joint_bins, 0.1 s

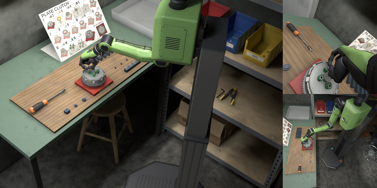R joints 2 7 98 -64 12, 504 -216 967, 0 0 -100, 98 -18 0, 0, tips 14 43 104, 23 52 108, 6 44 70, -10 43 62. Torso joints 931. Base. Camera -66 1304 2317, 13 -71 -69, -98 -21 4

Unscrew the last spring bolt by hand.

128 128 128 128 128 0 126 124 129 130 132 129 128 128 128 128 128 128 128 128 128 128
